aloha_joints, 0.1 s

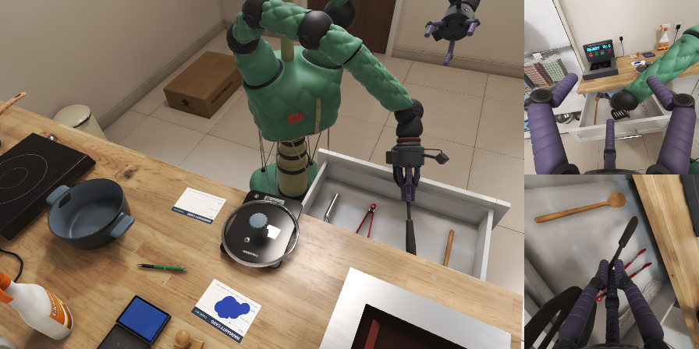R joints -32 54 41 47 97 -49 33, 688 110 145, 67 -25 -70, 56 -45 70, 11. L joints 42 -10 26 111 78 76 58, 463 286 460, 68 -73 -7, -68 -66 30, 102. Torso joints 247. Camera 1152 -398 946, -65 13 -75, 29 95 -9
[0.725, -0.175, 0.458, 1.941, 1.353, 1.321, 1.014, 1.00, -0.551, 0.946, 0.711, 0.827, 1.691, -0.862, 0.570, 0.11, 0.247]

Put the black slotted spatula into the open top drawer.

[0.726, -0.175, 0.458, 1.941, 1.352, 1.322, 1.014, 1.00, -0.468, 1.098, 0.644, 0.704, 1.615, -0.828, 0.544, 0.00, 0.247]
